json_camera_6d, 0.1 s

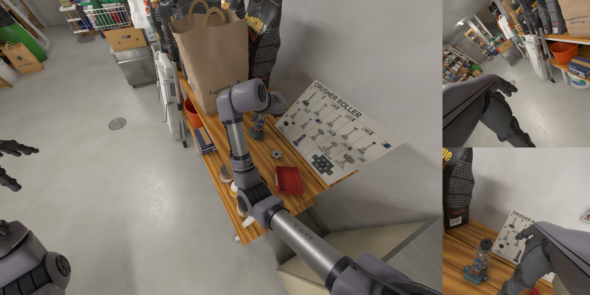R 177 -137 574, 9 28 95, 89 -46 5, 72, tips 15 -12 123, 26 105 125, 5 44 75, -11 40 66, -27 37 60. L -551 56 409, 0 55 83, 36 78 -52, 96, tips 15 12 123, 26 -105 124, 5 -106 125, -16 -106 122, -40 -102 103. Base. Camera 682, 0 -55 -83
{"right": {"position": [0.177, -0.137, 0.574], "rotation": [-0.453, -0.842, 0.294, 0.887, -0.459, 0.051], "gripper": 0.072, "thumb": [0.015, -0.012, 0.123], "index": [0.026, 0.105, 0.125], "middle": [0.005, 0.044, 0.075], "ring": [-0.011, 0.040, 0.066], "little": [-0.027, 0.037, 0.060]}, "left": {"position": [-0.551, 0.056, 0.409], "rotation": [0.934, -0.298, 0.199, 0.358, 0.777, -0.518], "gripper": 0.096, "thumb": [0.015, 0.012, 0.123], "index": [0.026, -0.105, 0.124], "middle": [0.005, -0.106, 0.125], "ring": [-0.016, -0.106, 0.122], "little": [-0.040, -0.102, 0.103]}, "base": [0.000, 0.000, 0.000]}

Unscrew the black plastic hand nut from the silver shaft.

{"right": {"position": [0.179, -0.141, 0.579], "rotation": [-0.468, -0.830, 0.304, 0.880, -0.471, 0.068], "gripper": 0.070, "thumb": [0.015, -0.010, 0.124], "index": [0.026, 0.103, 0.126], "middle": [0.005, 0.043, 0.075], "ring": [-0.011, 0.040, 0.066], "little": [-0.027, 0.037, 0.061]}, "left": {"position": [-0.551, 0.056, 0.410], "rotation": [0.934, -0.298, 0.199, 0.358, 0.777, -0.518], "gripper": 0.096, "thumb": [0.015, 0.012, 0.123], "index": [0.026, -0.105, 0.124], "middle": [0.005, -0.106, 0.125], "ring": [-0.016, -0.106, 0.122], "little": [-0.040, -0.102, 0.103]}, "base": [0.000, 0.000, 0.000]}
